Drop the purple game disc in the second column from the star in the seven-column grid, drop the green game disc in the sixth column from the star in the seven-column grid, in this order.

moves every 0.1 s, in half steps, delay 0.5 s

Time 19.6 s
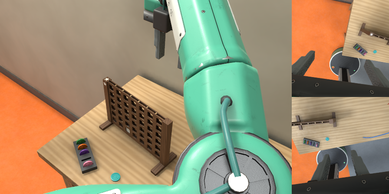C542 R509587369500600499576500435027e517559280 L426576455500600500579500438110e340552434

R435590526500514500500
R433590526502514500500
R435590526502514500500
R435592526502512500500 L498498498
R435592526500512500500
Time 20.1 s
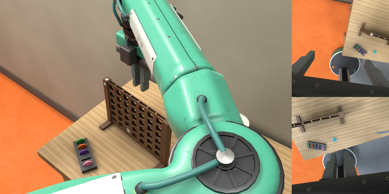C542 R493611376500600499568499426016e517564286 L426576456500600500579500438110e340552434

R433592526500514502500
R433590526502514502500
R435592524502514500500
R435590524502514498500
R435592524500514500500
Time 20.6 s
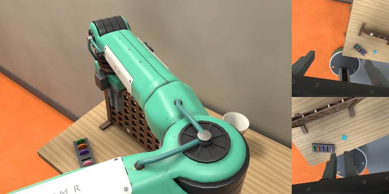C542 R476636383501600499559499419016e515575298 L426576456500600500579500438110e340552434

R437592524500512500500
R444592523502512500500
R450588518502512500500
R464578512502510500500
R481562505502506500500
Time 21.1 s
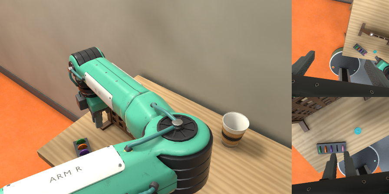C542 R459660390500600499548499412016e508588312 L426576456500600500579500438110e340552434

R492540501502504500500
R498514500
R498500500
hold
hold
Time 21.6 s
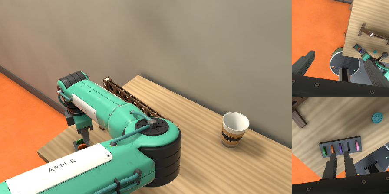C542 R448682395500600500539500408016e500601321 L426576456500600500579500438110e340552434

hold
R501498496
R501496496
hold
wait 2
R491518492
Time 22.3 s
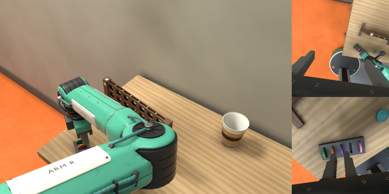C542 R448684395500600500539500408016e500602322 L426576456500600500579500438110e340552434

R486536488500498500500
R486546488500496500500
R491542491
R495534495
R499526496
R500518498
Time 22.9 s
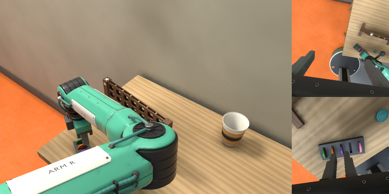C542 R447686394500600500539500408016e499604322 L426576456500600500579500438110e340552434

R500514498
hold
hold
hold
R500498498500500500484
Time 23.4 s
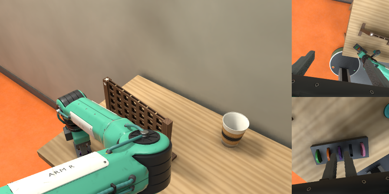C542 R445696393500600500540500408016e498609322 L426576456500600500579500438110e340552434

hold
hold
hold
hold
hold
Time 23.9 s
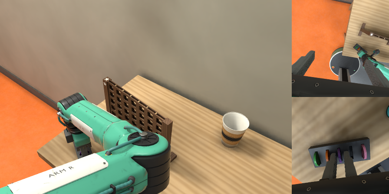C542 R446697393500600500540500408015e497609322 L426576456500600500579500438110e340552434

R498478498
R498454498500504500500
R502432500500514500500
R506422503500526500500
R513418508500534500500
R518422515500538500500
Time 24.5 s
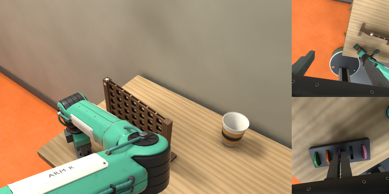C542 R445696393500600500540500408004e498609322 L426576456500600500579500438110e340552434

R523424520500540500500
R528428525500538500500
R534430530500538500500
R535434532500538500500
R537434534500538500500
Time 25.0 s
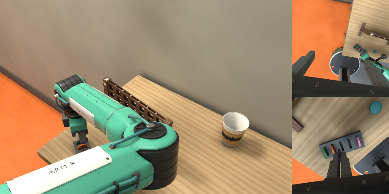C542 R448677395500600500518500402004e501600321 L426576456500600500579500438110e340552434

R539434535500538500500
R539438535500538500500
R539440537500538500500
R540438539500538500500
R540440539500538500500
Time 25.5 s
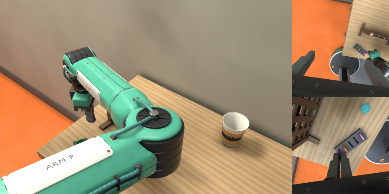C542 R457659404500600500483500401004e501592322 L426576456500600500579500438110e340552434

R540446539502538498500
R540450539502536498500
R537464534500530500500
R530482527500522500500
R519504517500514498500
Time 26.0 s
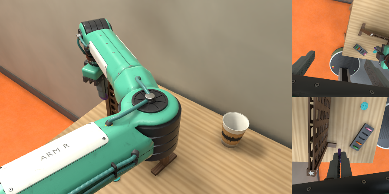C542 R467644414499600499450499413004e499584326 L426576456500600500579500438110e340552434

R511516508502508498500
R504516501
hold
R498498498500500500500
hold
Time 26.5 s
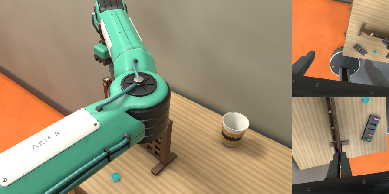C542 R476637422500600500431500428004e495581330 L426576456500600500579500438110e340552434

R498500498
R500508498500502500500
R500516498
R500516498
R500512498
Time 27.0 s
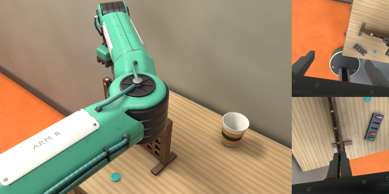C542 R476639423500600500430500429004e495582331 L426576456500600500579500438110e340552434

R500508498
R498508498
R499508496
R501508496
R501510496
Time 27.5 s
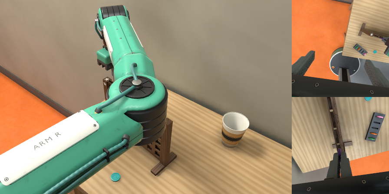C542 R477643423500600500429500429004e495584331 L426576456500600500579500438110e340552434

hold
R498504498
hold
hold
hold
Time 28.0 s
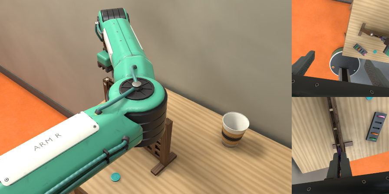C542 R477645423500600500429500429004e495585331 L426576456500600500579500438110e340552434

R501496496500500500515
R501498496500500500512
hold
R498498498
hold
hold
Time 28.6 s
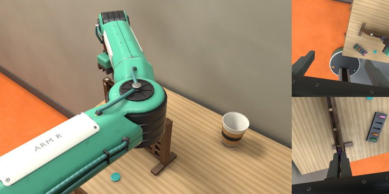C542 R477646423500600500429500429004e495585331 L426576456500600500579500438110e340552434

hold
hold
hold
hold
hold
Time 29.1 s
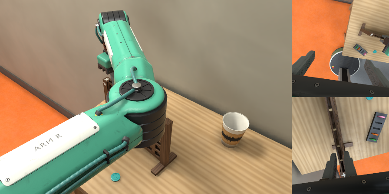C542 R477646423500600500429500429016e494585331 L426576456500600500579500438110e340552434

hold
R501494496
R499476496500494500500
R493458493500486500500
R484456489500480500500
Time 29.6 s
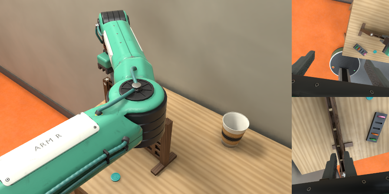C542 R477646423500600500429500429016e494585331 L426576456500600500579500438110e340552434

R472470483500478500500
R459494477500474500500
R450516472500468500500
R446536469500464500500
R448548469500462502500
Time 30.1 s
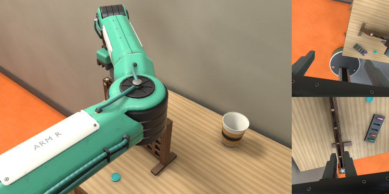C542 R475639423500600500435500424016e495582331 L426576456500600500579500438110e340552434

R450556472500462502500
R452560474500462500500
R454562474500462500500
R457562477500460500500
R459562477500460500500
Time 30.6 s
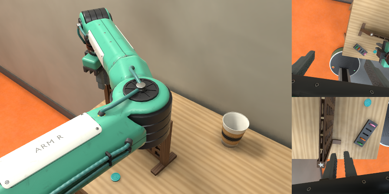C542 R463645416500600500460500408016e497585329 L426576456500600500579500438110e340552434

R461564477500462500500
R461566477500460500500
R463568478500460500500e487528508
R467568480500462500500e484528510
R470568483500462500500e485534506
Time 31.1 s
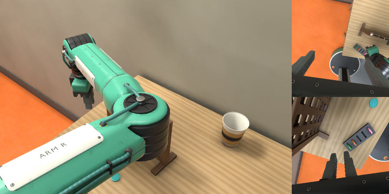C542 R451661411500600500495500400016e496593329 L426576456500600500579500438110e340552434

R478564486500468500500
R487552492500476500500
R495530495
R499508496502496500500
hold
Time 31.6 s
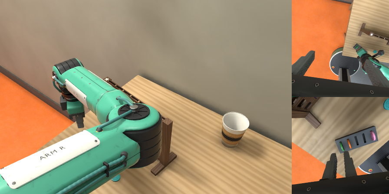C542 R442679406500600500530500405016e492601331 L426576456500600500579500438110e340552434

hold
R502518498
R502538498
R500542498
R500532498
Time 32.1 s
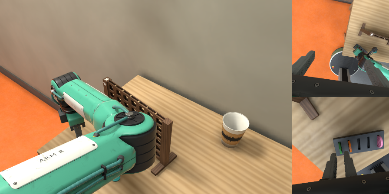C542 R440687405500600500541500409016e491605331 L426576456500600500579500438110e340552434

R501524496500500500500
R501516496
R500508498
hold
hold
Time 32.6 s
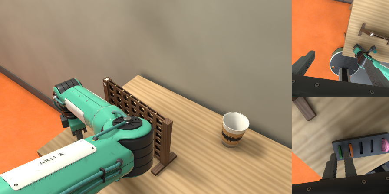C542 R440694405500600500540500409016e489609331 L426576456500600500579500438110e340552434

R498498498500500500484
hold
hold
hold
hold
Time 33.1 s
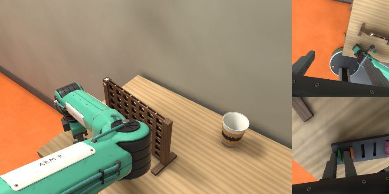C542 R441697405500600500540500409016e489611331 L426576456500600500579500438110e340552434

hold
R501476496
R503452496500504500500
R509426497500516500500
R517414493500526500500
R534410489500534500500
R551414486500538500500
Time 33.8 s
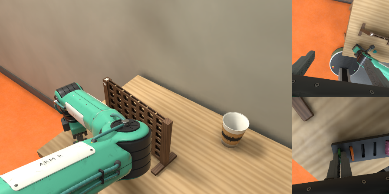C542 R440696405500600500541500409004e489610331 L426576456500600500579500438110e340552434

R563422484500540502500
R570428481500540500500
R576432480500540500500
R578436480500538500500
R580436481500540500500
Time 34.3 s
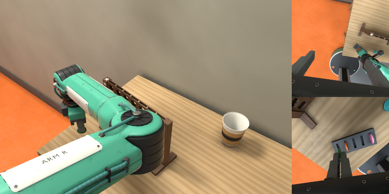C542 R447675404500600500518500402004e497599327 L426576456500600500579500438110e340552434

R578436482500540500500
R580438485498540500500
R581438487500538500500
R581440491500538500500
R580438495500538500500
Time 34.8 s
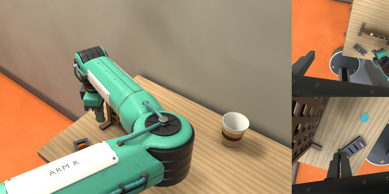C542 R467658399500600501482501402004e507590315 L426576456500600500579500438110e340552434

R580444497500538500500
R575452500500534500500
R561474502500526500500
R546492501500520498500
R529510499500514498500
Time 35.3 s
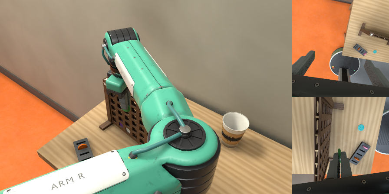C542 R488642396500600500449500414004e512583306 L426576456500600500579500438110e340552434

R514520498500508498500
R504516499
hold
R496500497500500500500
hold
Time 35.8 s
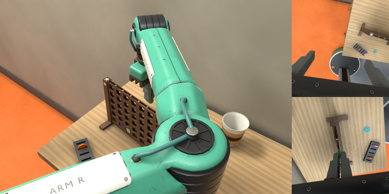C542 R503637397500600500430500428004e513580303 L426576456500600500579500438110e340552434

R498500498
R498510498
R498520498
R498520498
R498512500
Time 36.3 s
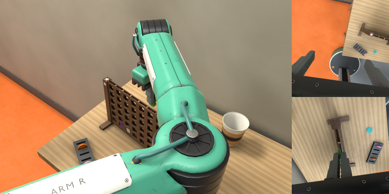C542 R503639397500600500430500429004e513581303 L426576456500600500579500438110e340552434

R498508500
R498508498
R498508498
R498508498
R498506498
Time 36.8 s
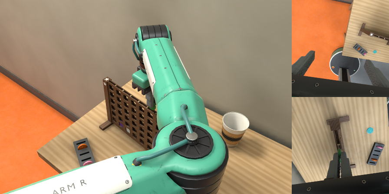C542 R503643397500600500430500429004e513583303 L426576456500600500579500438110e340552434

R498506498
hold
hold
hold
R498498498500500500516
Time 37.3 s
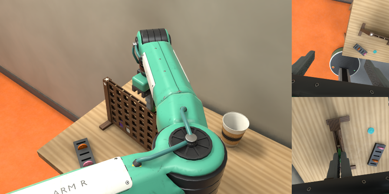C542 R503645397500600500430500429004e513585303 L426576456500600500579500438110e340552434

hold
hold
hold
R498488498
R498470498
R496450497500500500540e499474504
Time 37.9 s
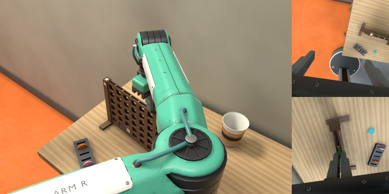C542 R503646397500600500430500429016e513585303 L426576456500600500579500438110e340552434

R495436493500500500540e500466502 Le506500499
R488430486500500500540
R479434478500500500540
R476444476500500500536
R477458478
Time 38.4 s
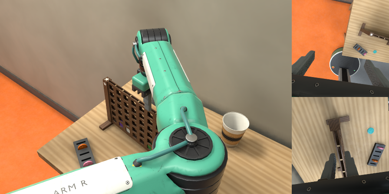C542 R503642397500600500430500429023e513582303 L426576456500600500579500438110e340552434

R484476483
R493488491
hold
R498498498
hold
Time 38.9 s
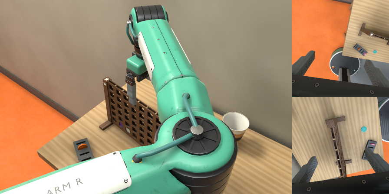C542 R499627393500600500430500429110e514575300 L426576455500600500579500438110e340552434

hold
hold
R496498499
hold
hold
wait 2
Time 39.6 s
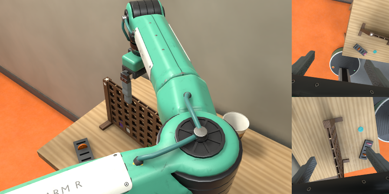C542 R498625391500600500430500429110e514574299 L426576455500600500579500438110e340552434

hold
hold
hold
hold
hold
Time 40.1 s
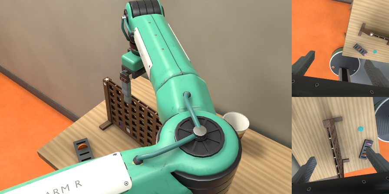C542 R498625391500600500430500429110e514574299 L426576456500600500579500438110e340552434

hold
hold
hold
hold
hold
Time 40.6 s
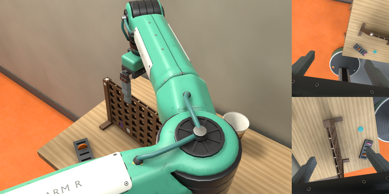C542 R498625391500600500430500429110e514574299 L426576456500600500579500438110e340552434

done
